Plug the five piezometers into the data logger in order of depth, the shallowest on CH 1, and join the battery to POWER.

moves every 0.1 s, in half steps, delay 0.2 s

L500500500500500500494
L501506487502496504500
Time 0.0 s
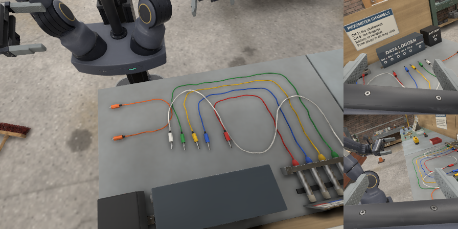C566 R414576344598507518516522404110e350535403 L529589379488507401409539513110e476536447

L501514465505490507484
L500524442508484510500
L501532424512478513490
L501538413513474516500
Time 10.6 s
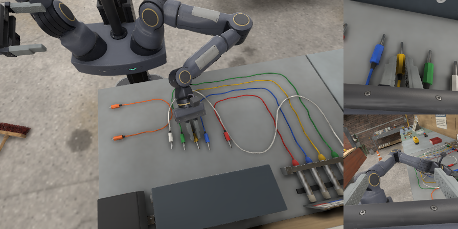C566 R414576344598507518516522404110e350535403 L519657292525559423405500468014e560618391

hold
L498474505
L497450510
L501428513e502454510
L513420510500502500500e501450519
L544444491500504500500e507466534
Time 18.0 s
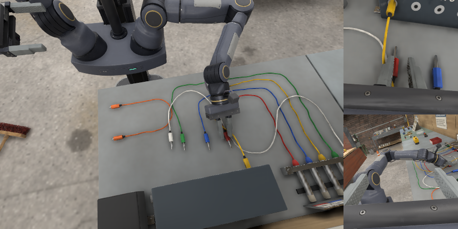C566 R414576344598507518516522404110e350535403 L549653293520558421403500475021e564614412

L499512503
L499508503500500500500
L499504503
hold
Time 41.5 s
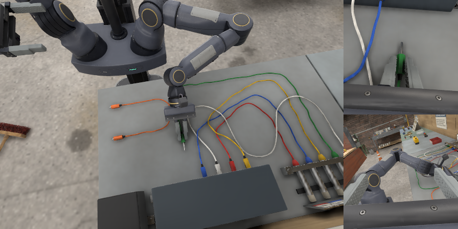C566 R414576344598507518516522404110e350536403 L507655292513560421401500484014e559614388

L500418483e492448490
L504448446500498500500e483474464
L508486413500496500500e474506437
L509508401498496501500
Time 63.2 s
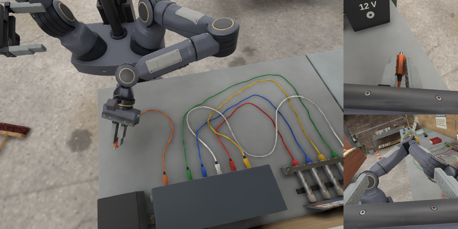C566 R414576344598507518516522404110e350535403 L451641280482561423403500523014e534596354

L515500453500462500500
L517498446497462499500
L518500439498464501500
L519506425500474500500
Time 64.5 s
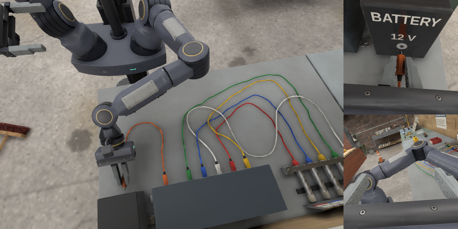C566 R414576344598507518516522404110e350535403 L458647252515561422402500481014e514603340

L501498487500498500500
L503496486
L504494483
L505494481
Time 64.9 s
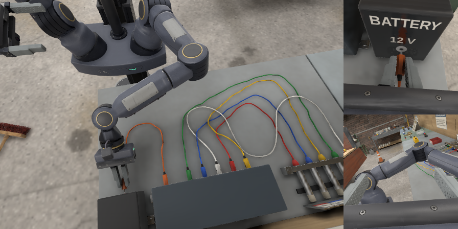C566 R414576344598507518516522404110e350535403 L458647249515561422402500481014e513604339

L504492479
L505490476
hold
hold
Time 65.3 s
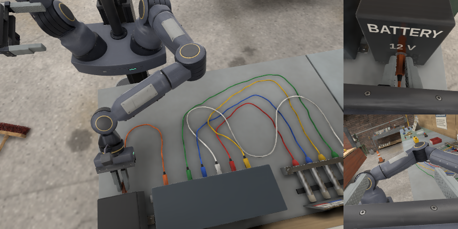C566 R414576344598507518516522404110e350535403 L459647247515563424402500480014e511604339

L502494495
L501498502
L500498504
hold
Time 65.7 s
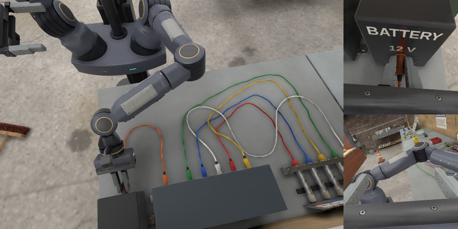C566 R414576344598507518516522404110e350535403 L459647247515562423402500480014e512604339

hold
hold
hold
L500498504
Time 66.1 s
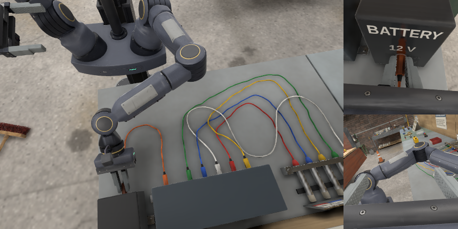C566 R414576344598507518516522404110e350535403 L459647247515561422402500481014e512604339

hold
hold
L500498504500500500516
hold
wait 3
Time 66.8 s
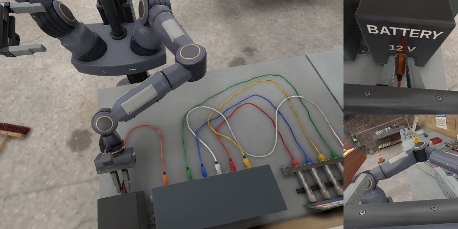C566 R414576344598507518516522404110e350535403 L458647247515561422402500481030e512604339

hold
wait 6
L500478515
L497456529500500500513
L492442551
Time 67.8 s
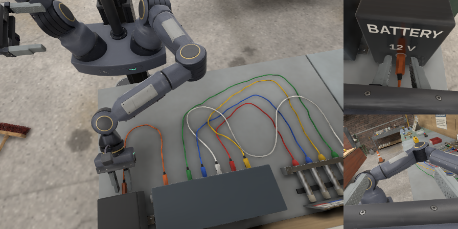C566 R414576344598507518516522404110e350535403 L458644249515561422402500481030e513603339

L488436567500500500529
L486436577e518460518
L486438581500500500524e516460519
L485442580e509460518
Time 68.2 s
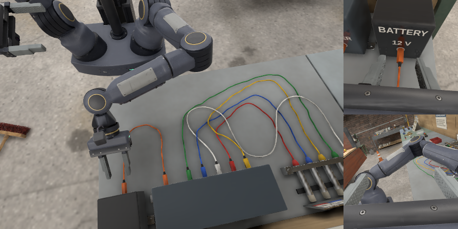C566 R414576344598507518516522404110e350535403 L456632261515561422402500481059e517594343

L486448572500500500508e507464517
L490458556
L494470539
L498486520
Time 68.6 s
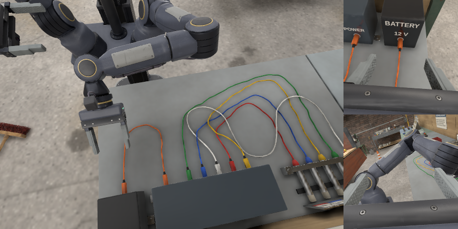C566 R414576344598507518516522404110e350535403 L453621277515560422402500481080e519586347

hold
L499498503
hold
L501498502
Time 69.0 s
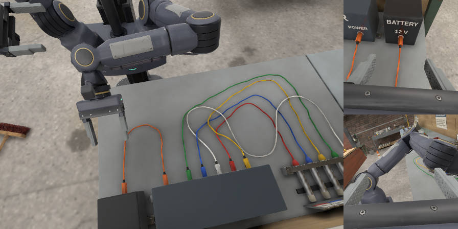C566 R414576344598507518516522404110e350535403 L453620279515561422402500481080e519585347

hold
hold
hold
hold
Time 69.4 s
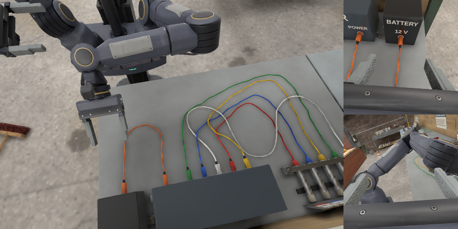C566 R414576344598507518516522404110e350535403 L453620279515561422402500481080e519585347

hold
hold
hold
hold
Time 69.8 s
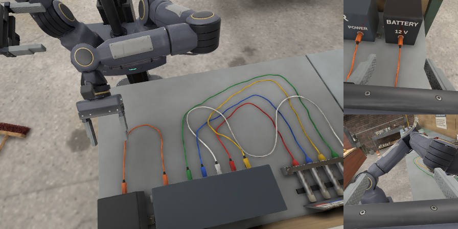C566 R414576344598507518516522404110e350535403 L453620279515561422402500481080e519585347

done
